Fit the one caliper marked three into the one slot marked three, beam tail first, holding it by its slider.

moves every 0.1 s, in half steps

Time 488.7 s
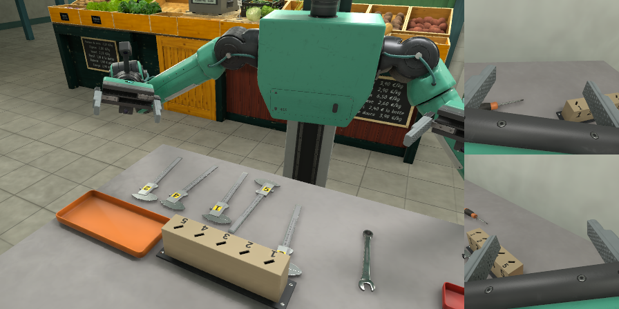C530 R443568410525508404407474473110e418609543 L578563360426514435434499575110e667628426

R501498502500500500460 L501498502
R511500494504502499460
R524500484510504499460
R541504472518506498480
R552508465524510496500
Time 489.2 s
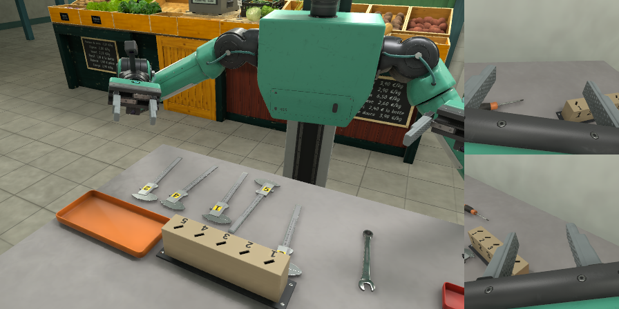C530 R449569405522517404406478474060e415606538 L578563360426515435434499575110e667628426

R559512462528512495500
R563514461530514495500e497514373
R567518462532514496500e511524356
R572522462532514496500
R574526464532514496500
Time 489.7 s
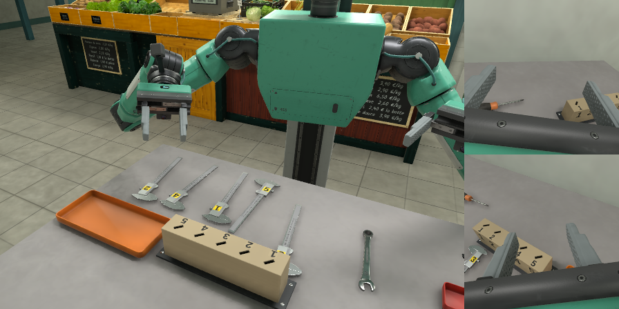C530 R466575394511543410402488482060e414608505 L578563360426515435434499575110e667628426

R576530467534514495500
R574534470534512495500
R572538470534512495500
R573542472534514493500
R572544477534514493500e551484404
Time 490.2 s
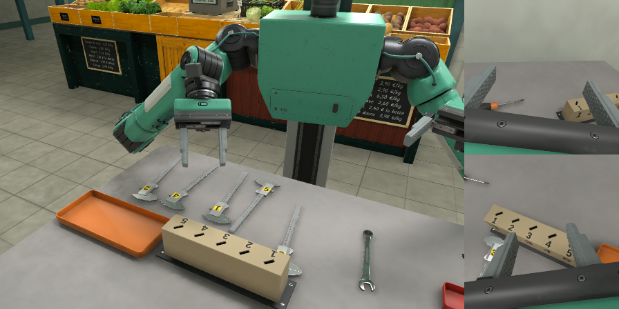C530 R486585385504568427400498492060e427608471 L578563360426515435434499575110e667628426

R571546479534514495500e534464418
R568546482534514495500e527452426
R564550484534514493500e527452435
R563552486534514493500e527456441
R560552489534514495500e528454445
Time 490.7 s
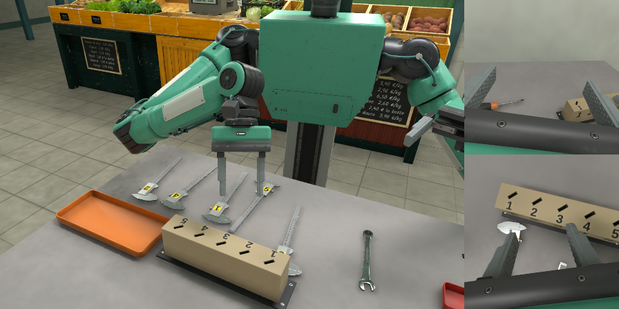C530 R504599380500587451400503506060e435598452 L579563360426515435434499575110e667628426

R556554491534512495500e530458450
R552554492534514493500e530462457
R549556495536514493500e529462459
R544554499536514493500e528464464
R538554500534514493500e528470468
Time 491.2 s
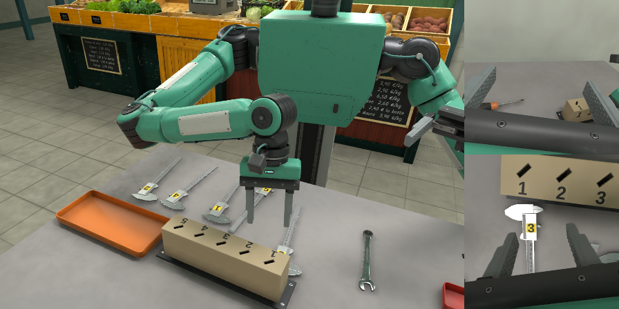C530 R517614378500598481402504520060e443587440 L579563359426515435434499575110e667628426

R532554502534514493500e531480471
R527554504534514493500
R522550503532514494500e536514482
R514546506530512495500e529504485
R508536506524510496500e519496488
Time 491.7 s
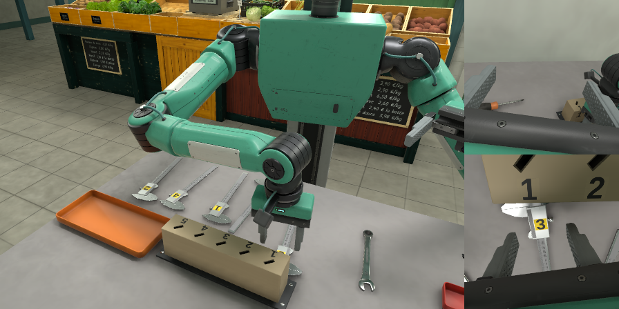C530 R523628378505599510406501533060e451586434 L579563359426515435434499575110e667628426

R502526508516506497500e511502494
R500516506510504497500
hold
hold
R501498502500500500500
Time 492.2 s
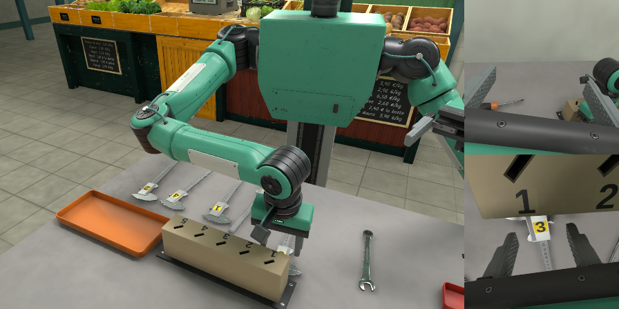C530 R523631379507598516406501535060e452586434 L579563360426515435434499575110e667628426

hold
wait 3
R497496503
hold
hold
hold
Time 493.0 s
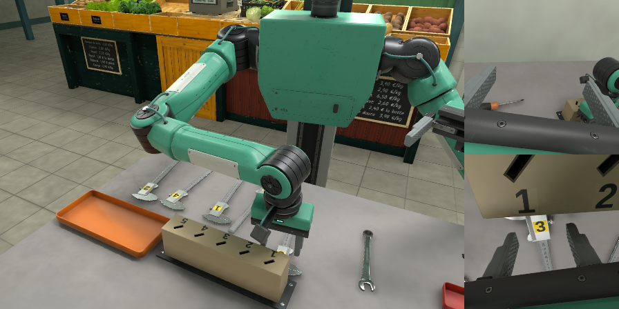C530 R523630379507598516406500535060e452586434 L579563360426515435434499575110e667628426

R499512504501500502500
R502526506
R502530506
R499524504
R499514503
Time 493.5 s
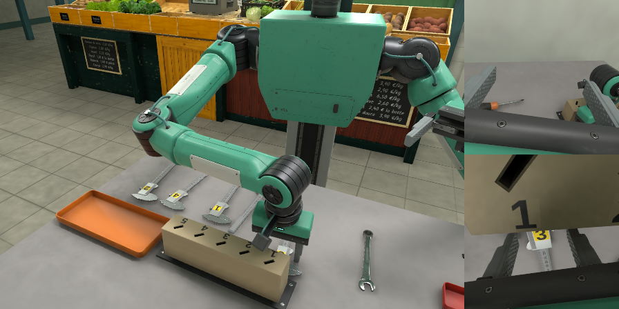C530 R523636379506598517406499535060e453589434 L579563359426515435434499575110e667628426

R499506503
R499502503
R499500503500500500460
R499500503500500500460
R499500503500500500460
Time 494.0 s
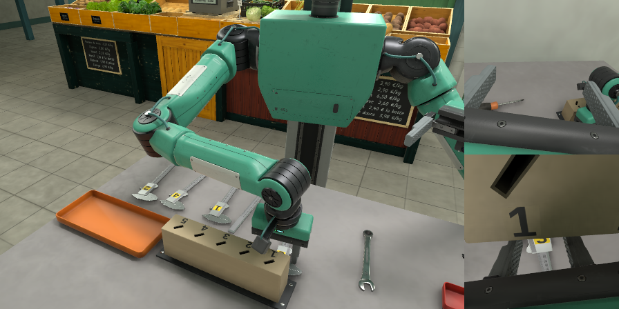C530 R524637379506598517406500535040e453589434 L579563360426515435434499575110e667628426

R497500503500500500461
hold
hold
R499500503
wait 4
R499478503498500501500
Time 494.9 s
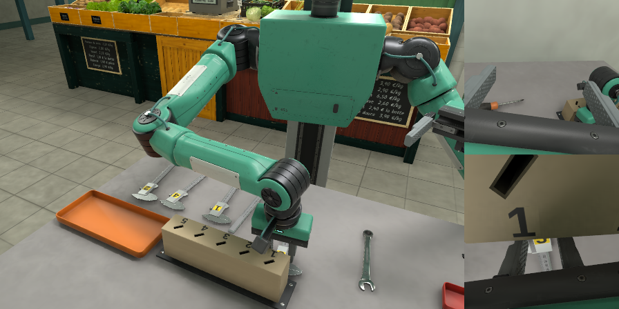C530 R523637379506598517406500535035e453589434 L579563360425515435434499575110e667628426

R498452501496498501500
R497424499490496501500
R496408499485496500500
R493396498481494500500
R491392497479492500500e472422498
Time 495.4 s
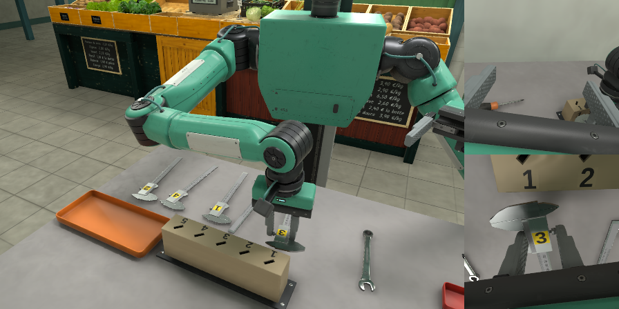C530 R523618378505600506405502532035e449580433 L579563360425514435434499575110e667628426

R488390495475490500500e471414501
R484390495473490500500
R481392493472490498500
R477394493470490499500
R475398493468490500500
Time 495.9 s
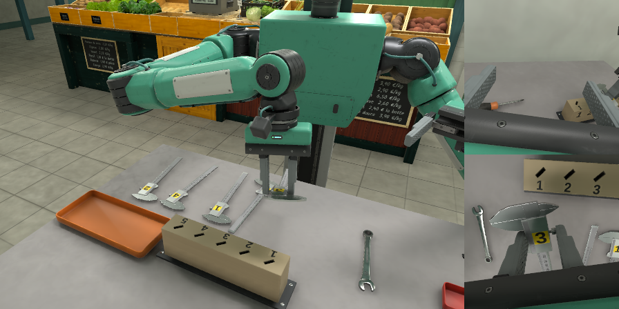C530 R518590376505598482403509522035e441562436 L579563359425515435434499575110e667628426

R470404493466490500500
R468412491465488501500
R466420492465488501500
R464430493465488501500
R462438491465488501500
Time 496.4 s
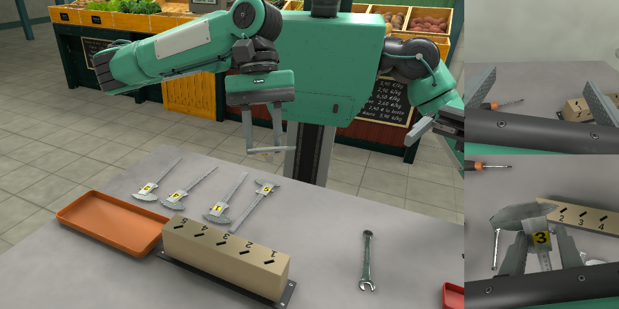C530 R510568374507588452401513508035e432554444 L579563360425515435434499575110e667628426

R462450491465488501500
R464458493465488501500e460526540 Le497498499
R465470495465488501500e461536542 Le497498499
R465478495464488499500
R467486496464486499500
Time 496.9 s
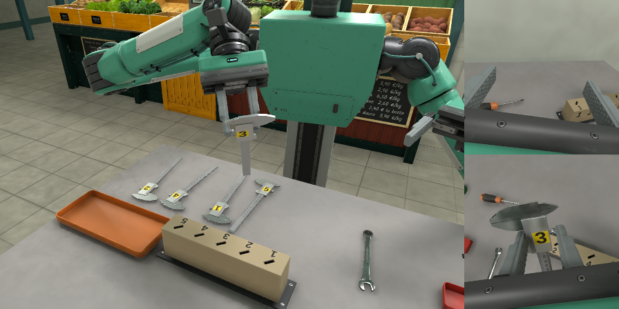C530 R500558371513568428401512493035e421559455 L579563359425515435434499575110e667628426

R470494497465486501500
R473502496463488501500
R476510497465488501500
R480518498464488499500
R485522499464488499500
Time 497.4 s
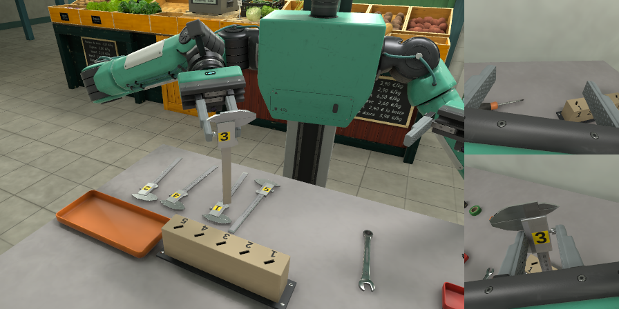C530 R494560369522541412403506478035e412571470 L578563360425515435434499575110e667628426

R490526501466488500500
R494526502471490501500
R499520503479492500500
R501514502485496500500
R503508501492498501500
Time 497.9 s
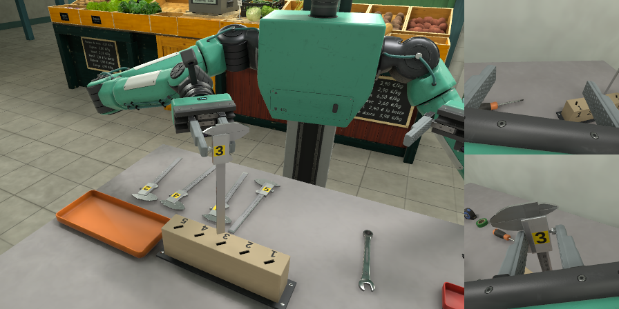C530 R492566369529521407405499470035e410583480 L578563360425515435434499575110e667628426

hold
hold
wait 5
R501498502499500498500
R500502500e500498500
R497506499499500498500
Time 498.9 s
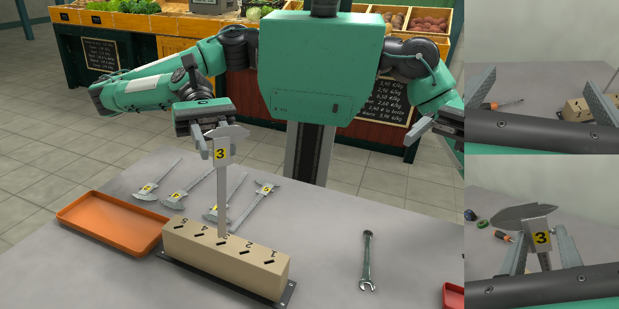C530 R492567369529519406405499470035e410584481 L578563360426515435434499575110e667628426

R496508499499500496500
R496508499
R498508501
R501508502
R503510503
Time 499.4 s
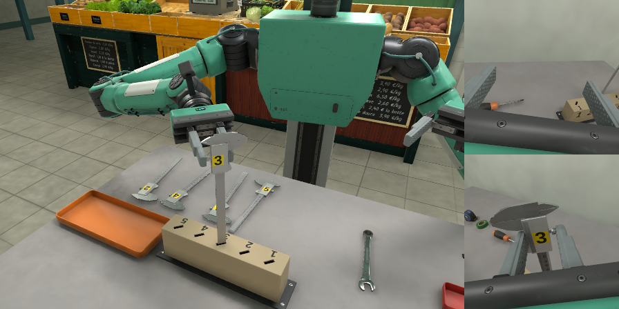C530 R491570368530518406405501470035e410585482 L578563360426515435434499575110e667628426

R501510504
R501510502
R501510502
R501508502
R501508504
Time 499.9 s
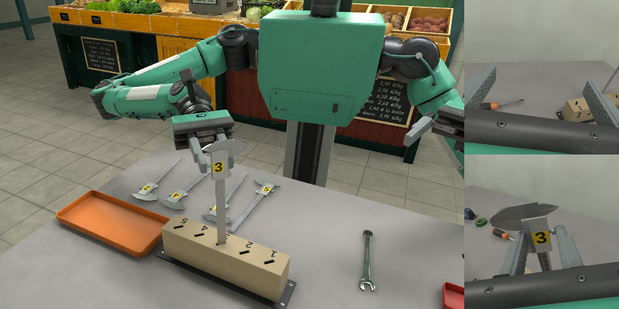C530 R491573368530518406405501470035e411587482 L578563360426515435434499575110e667628426

R501510504
R501510502
R501510502
R501508502
R503508503
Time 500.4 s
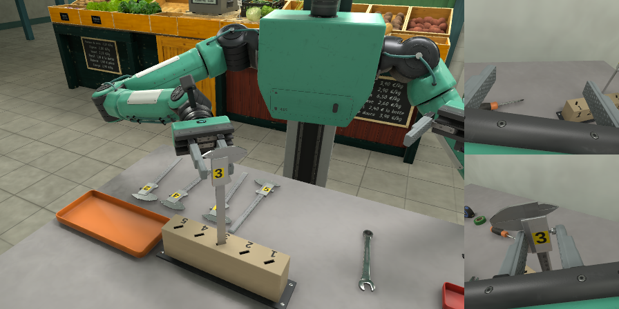C530 R491577368530519406405501470035e411589483 L578563360426515435434499575110e667628426

R503508501
R501510502
R501510502e499502503
R501510504
R501508504
